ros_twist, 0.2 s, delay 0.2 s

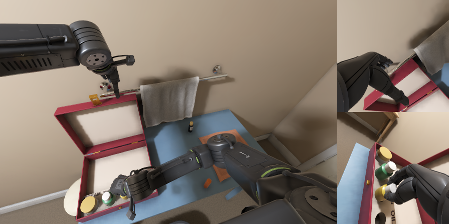R 329 114 87, 6 1 -100, 50 87 4, 17, tips 13 23 105, 21 51 105, 6 54 106, -9 35 47, -18 35 42. L 567 39 432, 0 0 -100, -100 0 0, 81, tips 13 10 103, 18 -89 104, 3 -90 105, -11 -90 102, -24 -88 86. Base. Camera 131 -23 717, 67 -20 -72, -28 -96 0

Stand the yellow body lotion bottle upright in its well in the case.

right_twist: {linear: {x: 0.001, y: -0.006, z: 0.058}, angular: {x: 0.00, y: 0.00, z: 0.00}}
right_gripper: {position: 0.022}
right_thumb: {thumb_x: -0.001, thumb_y: -0.013, thumb_z: 0.001}
right_index: {index_x: 0.001, index_y: 0.010, index_z: 0.001}
right_middle: {middle_x: 0.000, middle_y: 0.010, middle_z: 0.002}
right_ring: {ring_x: 0.000, ring_y: 0.000, ring_z: 0.000}
right_little: {little_x: 0.000, little_y: 0.000, little_z: 0.000}
left_twist: {linear: {x: 0.000, y: 0.000, z: 0.000}, angular: {x: 0.00, y: 0.00, z: 0.00}}
left_gripper: {position: 0.081}
left_thumb: {thumb_x: 0.000, thumb_y: 0.000, thumb_z: 0.000}
left_index: {index_x: 0.000, index_y: 0.000, index_z: 0.000}
left_middle: {middle_x: 0.000, middle_y: 0.000, middle_z: 0.000}
left_ring: {ring_x: 0.000, ring_y: 0.000, ring_z: 0.000}
left_little: {little_x: 0.000, little_y: 0.000, little_z: 0.000}
cmd_vel: {linear: {x: 0.000, y: 0.000}, angular: {z: 0.00}}
